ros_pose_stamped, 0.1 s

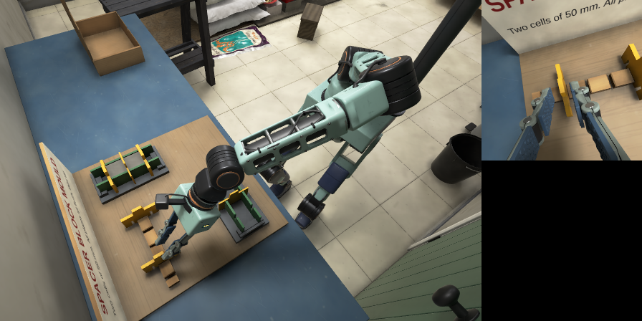R 775 -2 115, 57 -11 -81, -19 -98 0, 28. Camera 799 233 798, -40 -36 -84, -72 69 5
pose: {position: {x: 0.7748, y: -0.0017, z: 0.1149}, orientation: {x: 0.947, y: -0.090, z: 0.305, w: 0.032}}
gripper: {position: 0.0280}

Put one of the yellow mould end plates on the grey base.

pose: {position: {x: 0.7768, y: -0.0021, z: 0.1121}, orientation: {x: 0.947, y: -0.090, z: 0.308, w: 0.031}}
